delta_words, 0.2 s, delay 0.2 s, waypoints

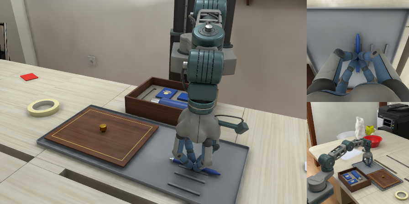R 110 439 503, 0 100 1, -95 0 -32, 9, tips 0 -14 156, 14 0 156, 0 14 157, -14 0 156. Base. Camera 465, 0 46 89, 100 -1 0

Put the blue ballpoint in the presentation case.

R up 4 close 9t500511494i483500490m500483490r516500491 B500500499
